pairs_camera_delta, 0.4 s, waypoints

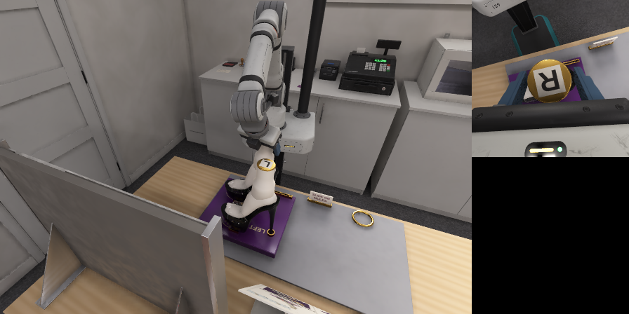R 94 -31 764, 30 38 88, 83 36 -44, 68. Base. Camera 702, -2 -81 -59

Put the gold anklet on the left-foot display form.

position x=-5 y=-19 z=-23 rotation rx=-3.0 ry=-0.6 rz=+0.8 grip=+22 | base forward=+0 left=+0 turn_left=+0.0
